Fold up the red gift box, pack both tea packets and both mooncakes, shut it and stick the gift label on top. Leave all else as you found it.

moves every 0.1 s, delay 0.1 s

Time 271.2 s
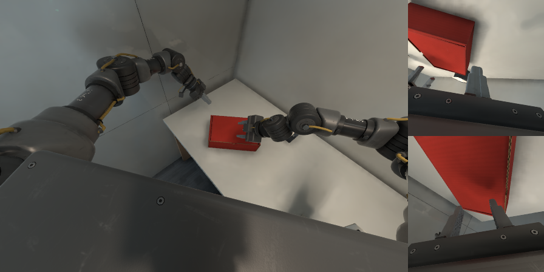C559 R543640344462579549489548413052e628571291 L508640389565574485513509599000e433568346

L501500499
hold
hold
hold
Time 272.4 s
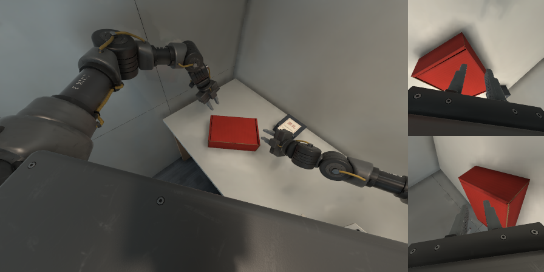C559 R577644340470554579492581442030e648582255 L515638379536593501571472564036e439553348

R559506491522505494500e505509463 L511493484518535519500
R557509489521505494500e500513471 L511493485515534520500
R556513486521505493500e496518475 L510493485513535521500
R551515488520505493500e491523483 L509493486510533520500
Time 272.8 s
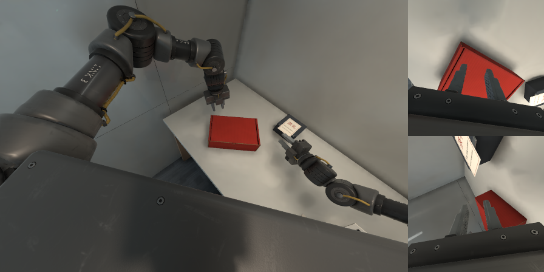C559 R600647337478531593497595468030e650586239 L519635374513598512597485516036e455542347

R539521501516505494500e485528498 L506495491506522514500
R524523515511504497500e481530512
R510516516505502499500
R502507510
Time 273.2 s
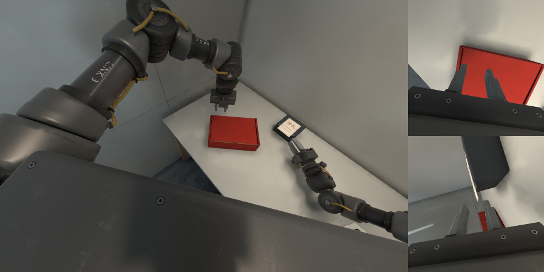C559 R614655338485513598502599487030e645596237 L521634371501598518600501490036e468536343

hold
hold
hold
R500500500
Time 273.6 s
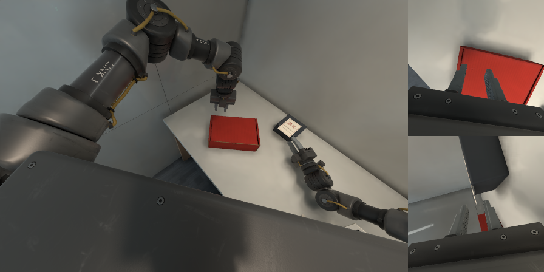C559 R614656339485513598502599487030e644598239 L521634371501598517600500491036e468536343

hold
R499500501 L499501501
R500500501
hold
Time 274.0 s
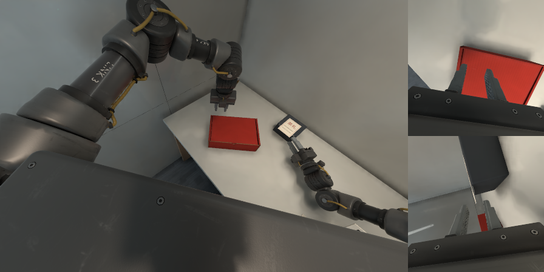C559 R614656339485513598502599487030e644598238 L521634370501599517600500491036e469536342

hold
hold
R498500507
R497500513501500500500
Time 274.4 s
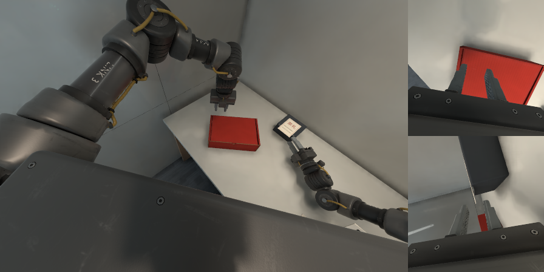C559 R614656339485513598502599487030e644598238 L521634371501599517600500491036e468536343

R496499517
R497500517
R497500516
R497500515
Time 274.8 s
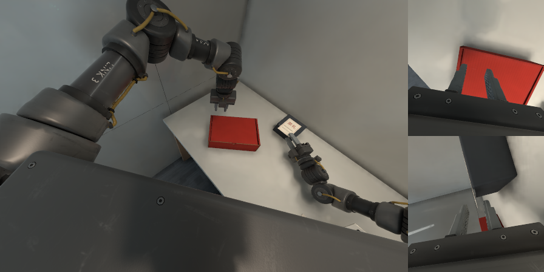C559 R613656346485512598502599488030e642600242 L521634371501599517600500491036e468536342

R498500510
hold
hold
R500499499500500500470
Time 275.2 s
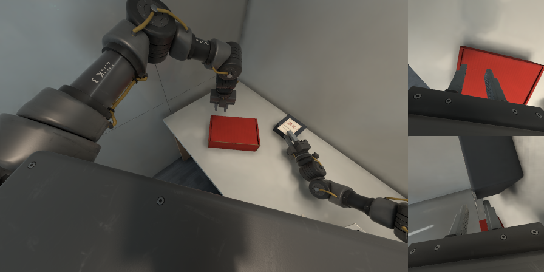C559 R613656349485512598502599488030e641601245 L521634371501599517600500491036e468536342

hold
hold
hold
R500498501
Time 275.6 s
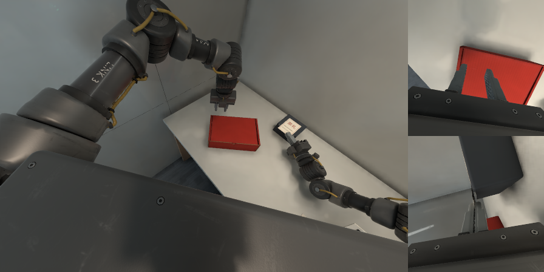C559 R613656349485512598502599488000e641601245 L521634371501599517600500491036e468536343

R501488502
R503476503
R505469505499500501500
R506468505498500503500
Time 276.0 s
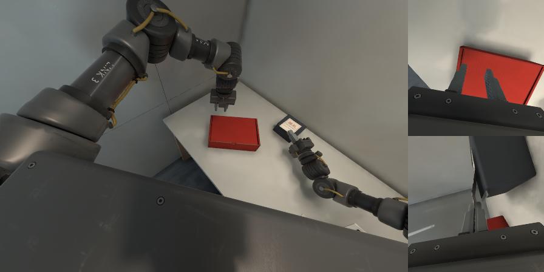C559 R613651350485512598502599488000e643598244 L521634371501599517600500491036e468536343

R506469505497500504500
R506471504497500503500
R504481503498500502500
R501492501
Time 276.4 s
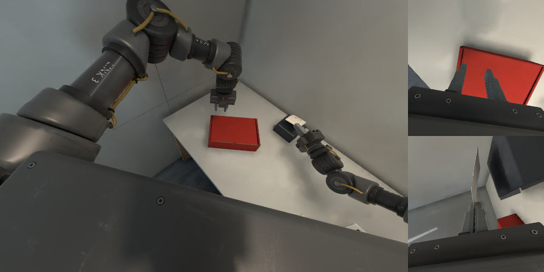C559 R615639352485515598497599485000e649589242 L521634371501599517600500491036e468536343

hold
hold
hold
hold
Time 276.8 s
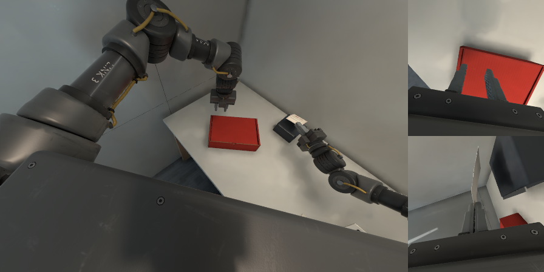C559 R616637352485515598497599484000e649587241 L521634371501599517600500491036e468536342

hold
R500500499
hold
hold
hold
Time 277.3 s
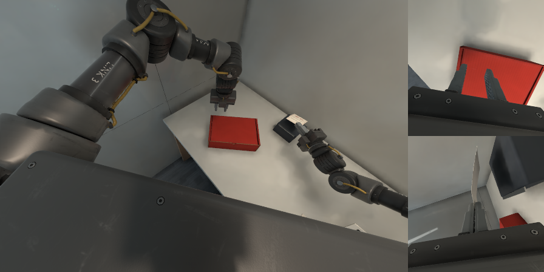C559 R616637352485515598497599484000e650587241 L521634371501599517600500491036e468536342

R475498499500492500500e500497507 L500499499
R450496498499484500500 L500498499501500500500
R434495497499479499500
R435496496499479499500
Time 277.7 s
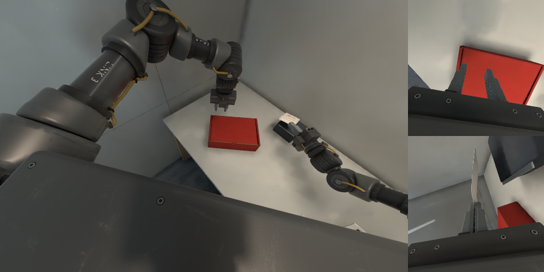C559 R604636351472516595499599483000e649586244 L521634370501598518600501490036e468536343

R434495496499479499500
R436495496498480499500e495498522
R436495495498479499500e493497527
R437496495498479499500e491498528
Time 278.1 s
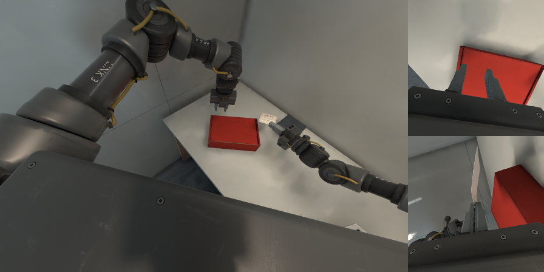C559 R577634349447518583506598482000e647586250 L521633370501598518600501491036e468536343

R436496495499479499500e488500530
R437497495499479499500e485501533
R446506497499482499500e482504532
R456514500499486500500
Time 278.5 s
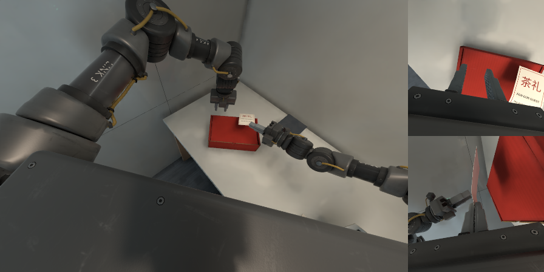C559 R552633347426520564512598483000e643586262 L521633370501598518600500491036e468536343

R474512501499492500500
R490505500 L500500500
hold
hold
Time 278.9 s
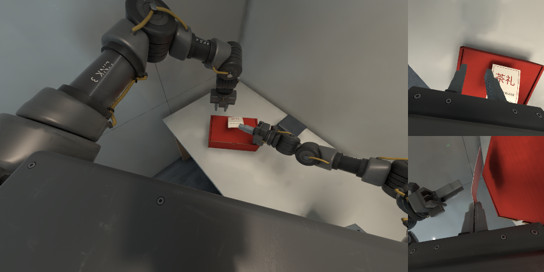C559 R543637347420521556514598483000e637589270 L521633370501598518600500491036e468536342

hold
R501507500495498498500 L515506499
R502514499491497497500 L530512497
R503518499488496496500 L539516495
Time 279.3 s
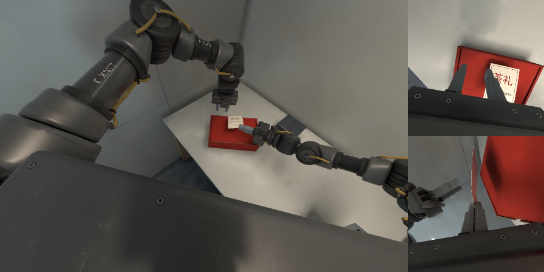C559 R544638347419524554516597480000e638588270 L525635370501598518600500491036e471536342

R504519497488496496500 L539517495
R503517498488495496500 L534521496
R501516498488496495500 L528526497500500499500
R500513498489497495500 L516524499
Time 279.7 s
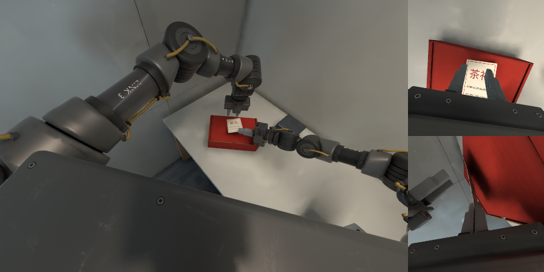C559 R544646346418537544522591465000e636585274 L539643369501598518600501491036e486545335

R499510497489498495500 L506520500e508521494
R500508497489498496500 L501516500
R500506497490498496500 L499516500
R500504498 L499513500
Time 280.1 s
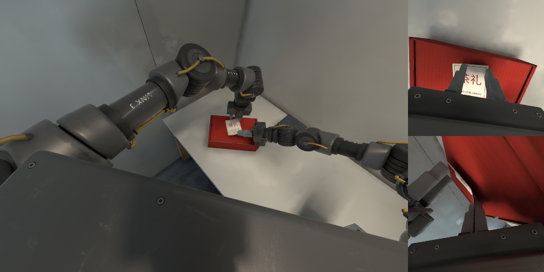C559 R545650345419548535529583453000e634582279 L542651368502598517600500491036e491554332

R499502499497500499500 L500510500
L500508500e501511499
L500507500e501512499
L499507500
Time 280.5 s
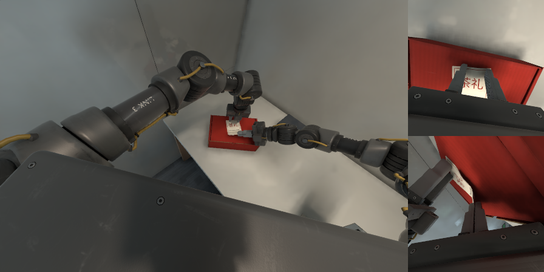C559 R545651345420550533530581450000e634581281 L542654369502598518600500491036e492558331

hold
hold
R500500500500500499518
hold
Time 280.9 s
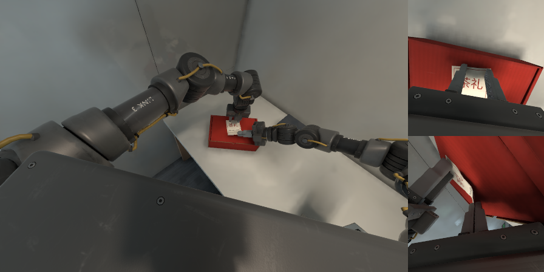C559 R545651345420550532530581450000e634581281 L542654369503598518600499490036e491559332

L499506501
R501500501500500500500
R502500501
R508495499
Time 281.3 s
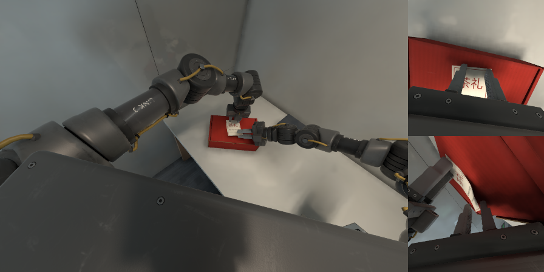C559 R545650345420551532531581450018e634581281 L542655369502598518600500491036e492560331

R515490495
R519487493
R517489491501501500500e514487488
R505495488505505498500e512496485
